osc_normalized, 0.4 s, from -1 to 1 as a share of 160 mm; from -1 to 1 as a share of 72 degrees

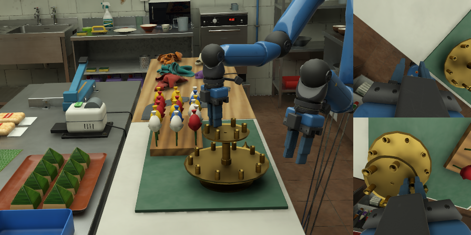R 524 177 200, -2 4 -100, 50 -86 -5, 17. L 333 502 218, 21 12 -97, 50 -87 0, 38. Base. Camera 605 1625 738, 3 -94 -34, -100 -2 -4

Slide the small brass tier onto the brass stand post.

[-0.002, -0.002, -0.081, 0.000, 0.000, 0.000, 1.00, 0.000, 0.000, 0.000, 0.000, 0.000, 0.000, 0.20, 0.000, 0.000, 0.000]
